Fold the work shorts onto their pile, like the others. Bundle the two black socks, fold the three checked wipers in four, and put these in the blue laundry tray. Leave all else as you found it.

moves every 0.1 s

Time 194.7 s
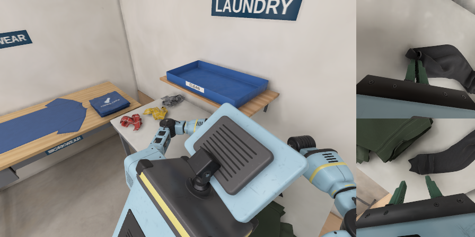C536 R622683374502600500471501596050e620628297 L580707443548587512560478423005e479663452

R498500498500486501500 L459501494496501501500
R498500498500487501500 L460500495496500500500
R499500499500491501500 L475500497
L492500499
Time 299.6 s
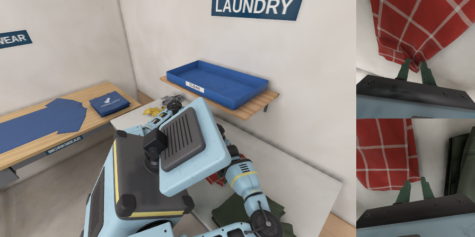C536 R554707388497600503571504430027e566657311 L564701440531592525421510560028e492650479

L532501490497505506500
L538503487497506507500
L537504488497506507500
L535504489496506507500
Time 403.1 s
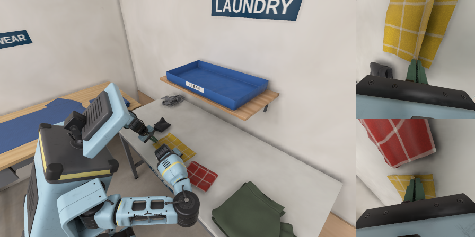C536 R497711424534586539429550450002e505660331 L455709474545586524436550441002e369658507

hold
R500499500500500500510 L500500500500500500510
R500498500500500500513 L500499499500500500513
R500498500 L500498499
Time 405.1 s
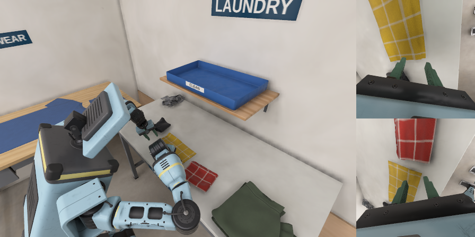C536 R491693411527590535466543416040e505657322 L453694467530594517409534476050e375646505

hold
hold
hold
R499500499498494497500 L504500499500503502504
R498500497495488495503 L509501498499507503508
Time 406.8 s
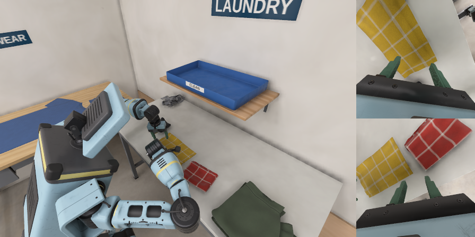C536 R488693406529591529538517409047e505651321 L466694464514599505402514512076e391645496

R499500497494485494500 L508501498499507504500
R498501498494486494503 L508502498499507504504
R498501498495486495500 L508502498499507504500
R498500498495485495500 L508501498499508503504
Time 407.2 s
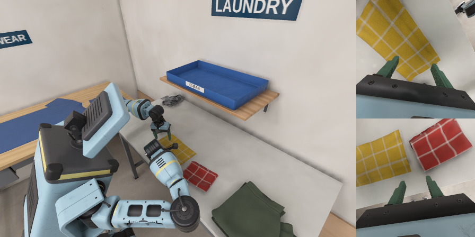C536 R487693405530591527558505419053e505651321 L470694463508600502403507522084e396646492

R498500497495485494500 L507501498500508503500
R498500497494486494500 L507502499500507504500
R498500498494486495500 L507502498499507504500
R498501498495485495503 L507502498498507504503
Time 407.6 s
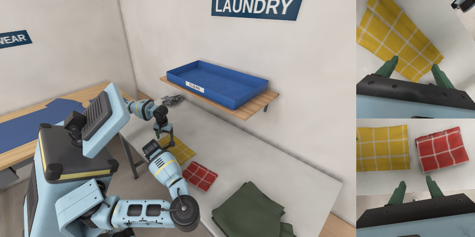C536 R486693403531591526577492436053e505650322 L473695462502600500406501535088e400646488

R498501498495485495500 L506502498498507503500
R498501498495485496505 L506502498497507502500
R497500498495485496500e499494499 L507502498497506502500
R497500498495485496500 L507503498497506502500
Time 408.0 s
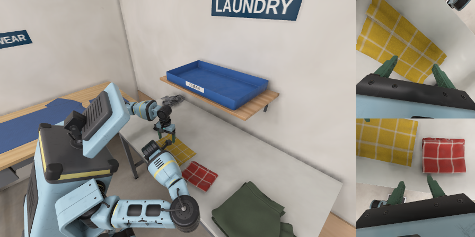C536 R485693403531591526588482457058e505649321 L476696462497600496410499544091e404648485

R498500499495485496500 L506503497497507502500
R498501499495485497500 L506503498497507502503
R497501498495485496500 L506503498497506502500
R497501498495485496503 L506504498497506502500
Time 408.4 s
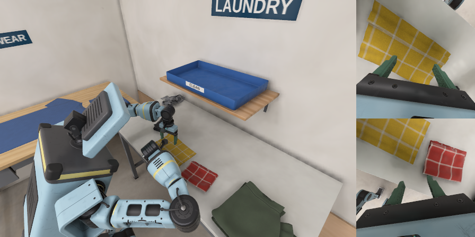C536 R484693402530592526595474480058e505648321 L479697460493599492415498553094e408649481

R498501499495485496500 L506505498497506502500
R498500499495485496500 L506505498497506502500
R497500498495485496500 L506504498497507502500
R497500498495485496500 L505504498497507502503
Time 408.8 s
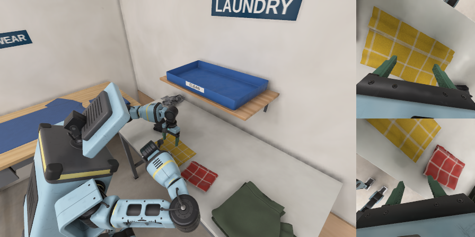C536 R483693401530592526595468505061e505648321 L481699459488599488421498561094e412651476

R498501499494485496500e500495501 L505505498497506502500
R498501499494485496503 L505506498497506502504
R497501499495485496500 L505506498497507502500
R497500499495485496500 L505505498498507501500
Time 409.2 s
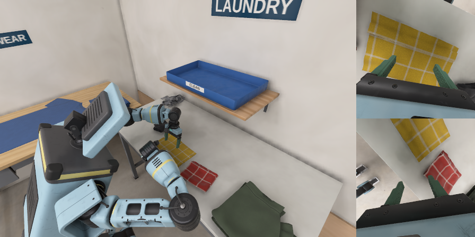C536 R482694401529592525589464529064e504646321 L484702459484597485428499569098e416652470

R498500499495485496500 L505505498498506501500
R498501499495486496500 L504506499497506502500
R498501499495485497500 L504506499497507502500
R498500499495486497503 L504505498497506502503
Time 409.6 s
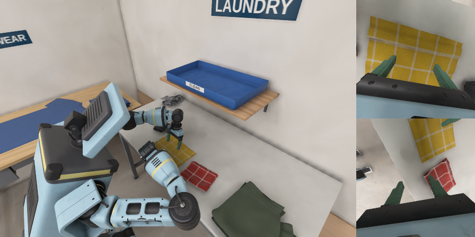C536 R481694400529593524577463551064e504646321 L485704458480596482435500576098e420654462

R499500499497492498500 L502503499
R499500500499497499500 L500502500500501500500
L500501501
hold
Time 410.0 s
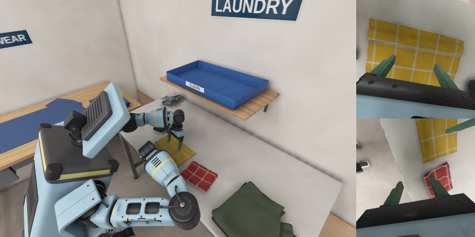C536 R480694400529593524572463558067e504646322 L486705458478596481437501578101e421654458

hold
hold
hold
R504501506496500505504 L500496511503500497500
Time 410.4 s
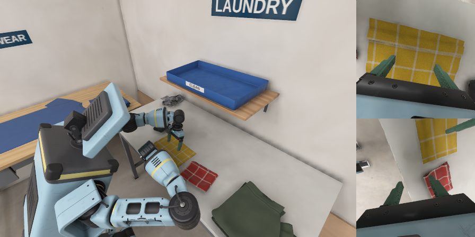C536 R481694400528593523573464558067e504646322 L486705458479596482437500578101e421654458

R508501511492500510510e501497512 L499492522507500493500
R510502515490500512500e500497516 L499492526508500491500e481490536
R510502515489500512504 L499493523507500491500e484490529
R510502514489500512500 L501495519506500492500
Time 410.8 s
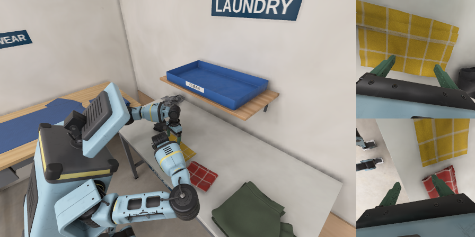C536 R485695407510599508577487562081e505645329 L486702468491599493437500578101e415651472

R511502515490500512503 L502497517506500493500
R511505516490499512500 L502499515505500494500
R512507517490499512503 L502500514504500495500
R512510518490499511500 L503501513504500496500
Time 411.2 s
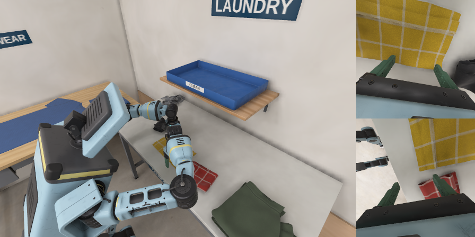C536 R491698413491599492577512563087e504647340 L487701475500600500437500578101e410650478

R512513518490498511503 L503500512504500496500
R512515518490498512500 L503500510503500496500
R513515518491499511500 L503500509503500496500
R508510512494500506500 L503500504
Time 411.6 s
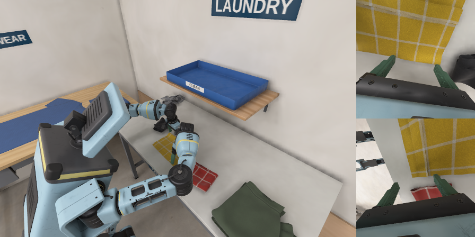C536 R496704421474594478571534561090e501652355 L489701479506600505437500578101e408650480

hold
hold
hold
hold
hold
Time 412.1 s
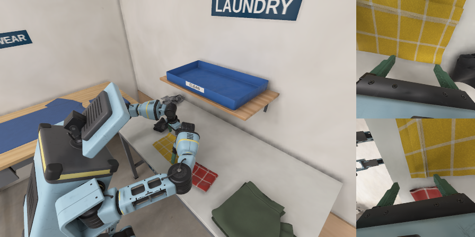C536 R496704421474594478572534561090e500652357 L489701479506600505437500578101e409649480

R500501500
R498503500
R497504500
R497504499
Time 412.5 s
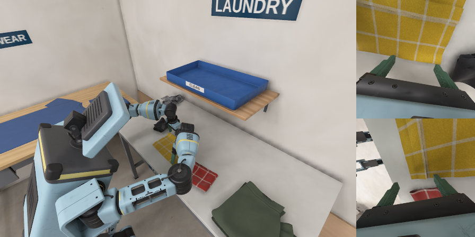C536 R495705421474594478572534561090e500653357 L489701479506600505437500578101e409649480

R496505499
R496505500
R498504500
R499504500
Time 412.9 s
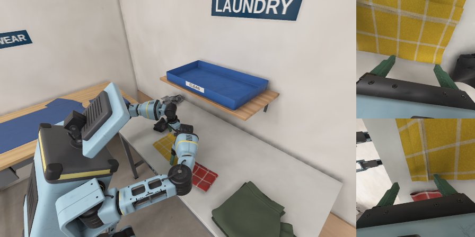C536 R494707421474594478572534561090e500654357 L489701479506600505437500578101e409649480

R500505500
R500504500
R500503500
R500503500
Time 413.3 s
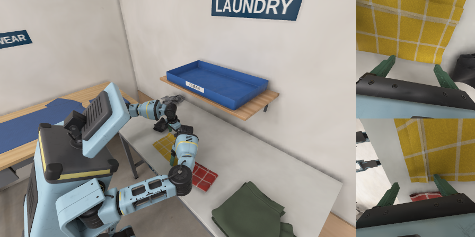C536 R494709421474594478572534561090e500655357 L489701479506600505437500578101e409649480

R500504500
R500504500
R500500500
hold
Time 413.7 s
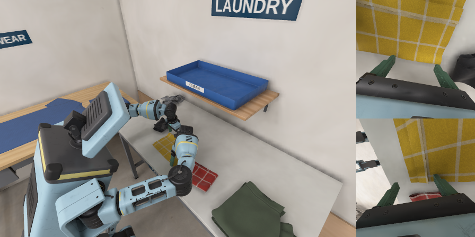C536 R494709421474594478572534561090e500655357 L489701479506600505437500578101e409649480

hold
hold
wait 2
R500499500
R500497499
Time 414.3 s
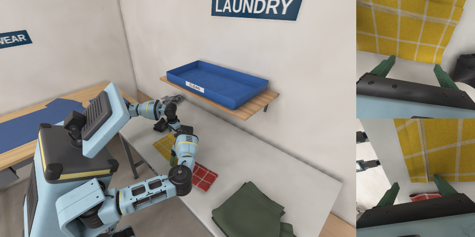C536 R494709421474594478572534561090e500655357 L489701479506600505437500578101e409649480

R497498497
R494499495
R494499495
R495498495
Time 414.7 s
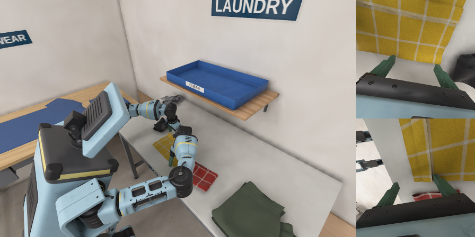C536 R492708419474594478572534561090e501655355 L489701479506600505437500578101e409649480

R495496496
R494494496
R493494495
R491494495
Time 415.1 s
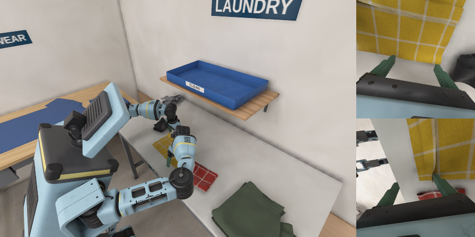C536 R489706417474594478572534561090e502654353 L489701479506600505437500578101e409649480

R489496495
R488497495
R486499495
R485500496
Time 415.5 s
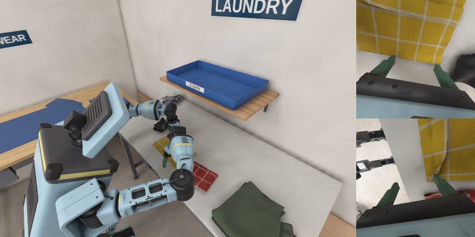C536 R484705415474594478572534561090e502653351 L489701479506600505437500578101e409649480

R484500496
R485499497
R491499499
R497500500
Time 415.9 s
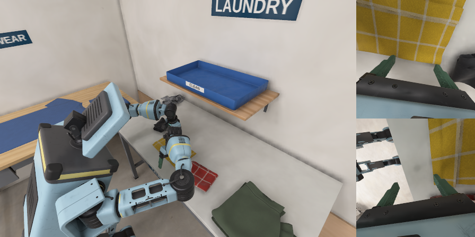C536 R478705415474594478572534561090e502654351 L489701479506600505437500578101e409649480

hold
hold
R509496503
R518492506500499500500
R522493508
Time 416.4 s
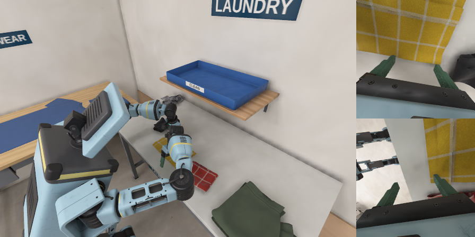C536 R482703416474594478571534561090e502653351 L489701479506600505437500578101e409649480

R522497509
R522500511
R522504511
R517511509500500500500
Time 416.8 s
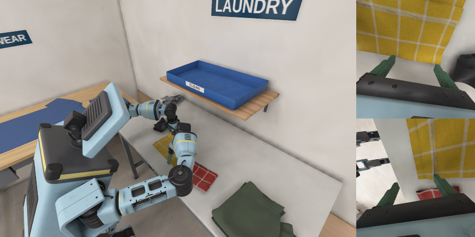C536 R492703420474594478571534561090e501653356 L489701479506600505437500578101e409649480

R510515506
R504510503
hold
hold
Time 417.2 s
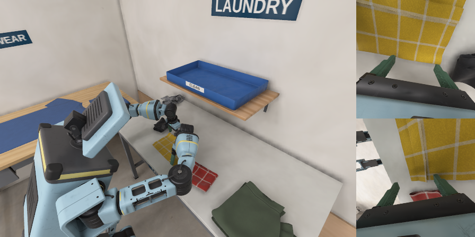C536 R494707421474594477571535561090e500655358 L489701479506600505437500578101e409649480

R498503499
R497505498
R496504496
R496501496
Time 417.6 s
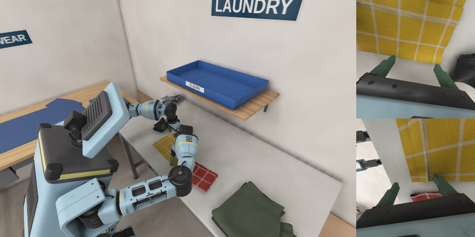C536 R493708420474594478571534562090e500655356 L489701479506600505437500578101e409649480

R495500496
R495500495
R495499495e502496495
R495498496
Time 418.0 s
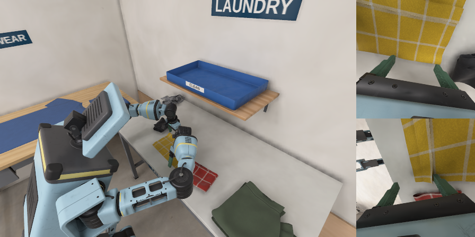C536 R491708418474594478571534562090e501655354 L489701479506600505437500578101e409650480

R495498496
R494499495
R494499496
R494498496
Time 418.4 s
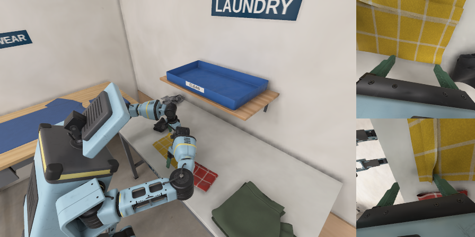C536 R488708417474594478571534562090e502654352 L489701479506600505437500578101e409650480

R495498497
R495498497
hold
R499500499
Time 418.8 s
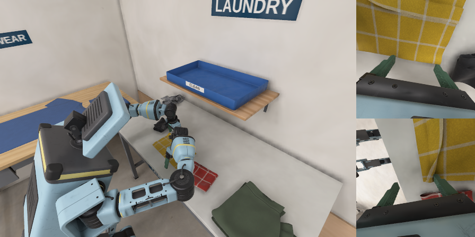C536 R486707416474594478571534562090e502654351 L489701479506600505437500578101e409650480

hold
hold
R492501502502500502500
R485501505504500503500
R484501508505500504500
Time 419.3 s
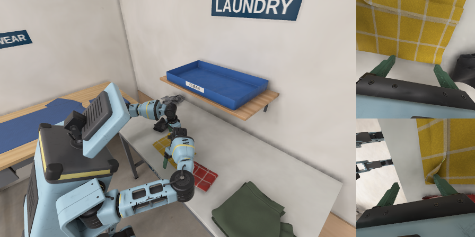C536 R483707417472594481570534563090e502655351 L489701479506600505437500578101e409650480

R486500511505500505500
R486500513505500505500
R486499513505500504500
R487500513505500504500
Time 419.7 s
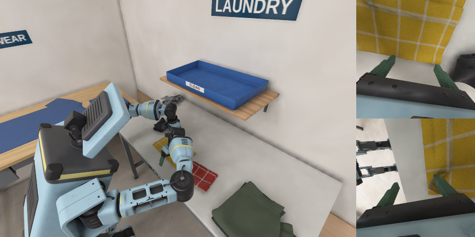C536 R477707422466593488568533565090e502657352 L489701479506600505437500578101e409650480

R487500513505500504500
R487500514504500504500
R487500513504500504500
R487500513504500503500
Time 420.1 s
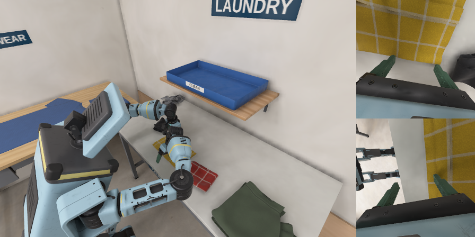C536 R471707428461592494566533567090e501660355 L489701479506600505437500578101e409650480

R488500513504500503500
R488499514504500503500
R489500512504500503500
R493500507
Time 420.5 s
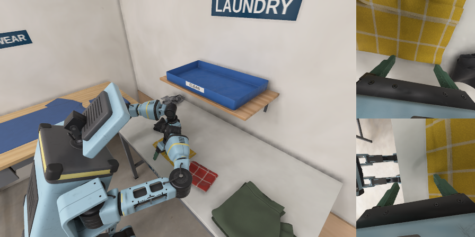C536 R467707433457590499565532569090e499662358 L489701479506600505437500578101e409650480

hold
hold
R500500500
R502499500500500500489
R512494497497500499500
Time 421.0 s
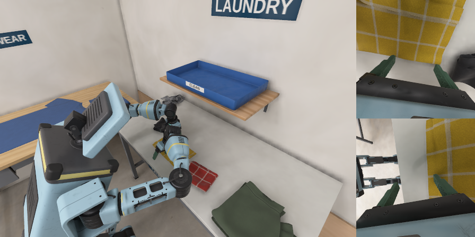C536 R466707434456590500565531570083e499662359 L489701479506600505437500578101e409650480

R523489494495500496489
R529491492494500495500e500485502
R532496490493500494495e500486501
R533500489492500494500
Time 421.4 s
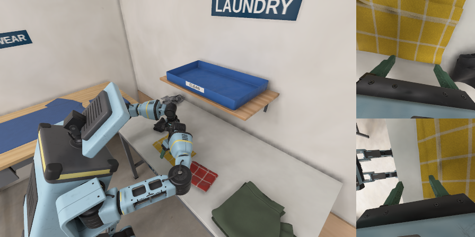C536 R478703431462592492567533566067e499656359 L489701479506600505437500578101e409649480

R533502488492500493495
R532502489493500493500
R530503490493500494500
R525509491494500495500
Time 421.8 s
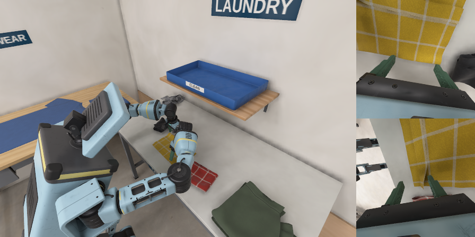C536 R492705425470594481570535562062e499654360 L489701479506600505437500578101e409649480

R519513494497500496500
R511510497
R504504499499500500497
R500500500499500500497
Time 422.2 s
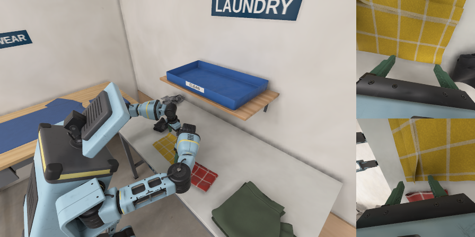C536 R497708423473594478571535561059e499655360 L489701479506600505437500578101e409649480

R499500501
hold
hold
R498502498501500500500
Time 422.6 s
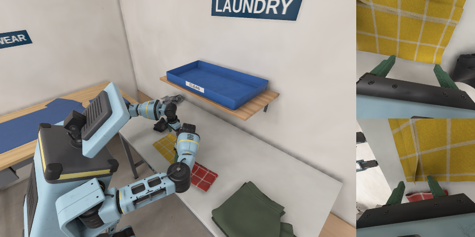C536 R497708424473594477571535561059e499655360 L489701479506600505437500578101e409649480

R496504496501500499500
R495504495
R494502495
R493500495
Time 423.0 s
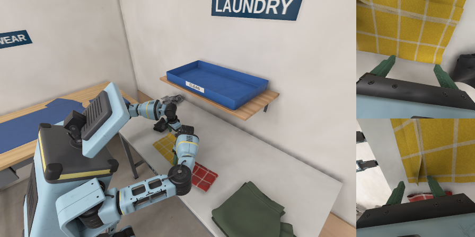C536 R495710422474594478571534561059e500656358 L489701479506600505437500578101e409649480

R492499496
R492499498
R491500501
R491500503
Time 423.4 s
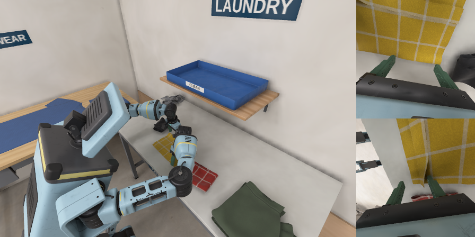C536 R492709421474594478571534561059e500656356 L489701479506600505437500578101e409649480

R492500504
R493500505
R493500506
R493500506
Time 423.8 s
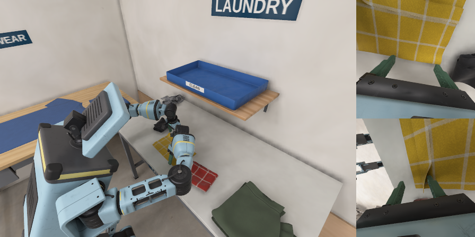C536 R488710423474594478571534561059e500656359 L489701479506600505437500578101e409649480

R494500506
R494500506
R494500506
R494500506
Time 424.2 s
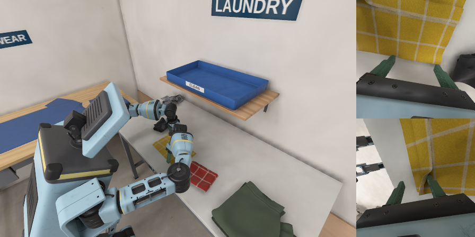C536 R485710426474594478571534561059e498656361 L489701479506600505437500578101e409649480

R494500506
R493500506
R494500507
R494500507
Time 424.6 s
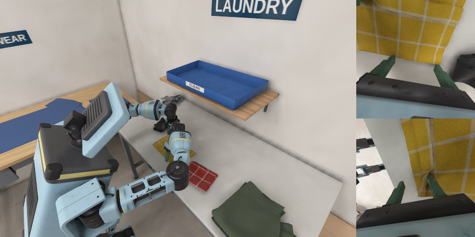C536 R482709429474594478571534561059e497656364 L489701479506600505437500578101e409649480

R494500506
hold
R499500501
hold
hold
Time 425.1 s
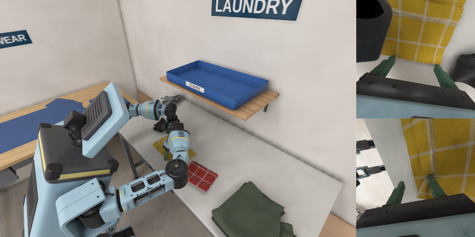C536 R481709431474594478571534561059e496656366 L489701479506600505437500578101e409649480

R499500502 L496497504
R497500504 L492494508
R495500505 L491492511
R495500505 L491493510
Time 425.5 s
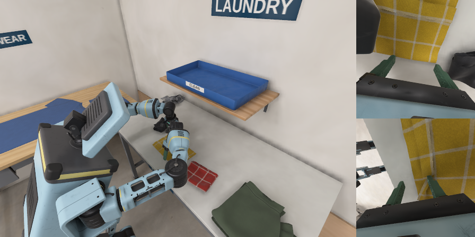C536 R480709432474594478571534561059e496656367 L486699482506600505437500578101e406648483

R496500505 L491494510
R496500506499500500500 L491494510
R495500506 L491493510
R494500506 L491494510
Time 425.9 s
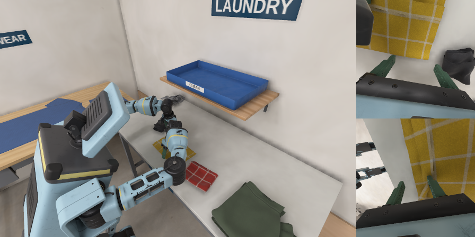C536 R478709434474594478571534561059e494656370 L483697486506600505437500578101e402647487

R495500505 L491495510500500499500
R495500506 L491495510
R495500507 L490495511
R494500506 L490496510
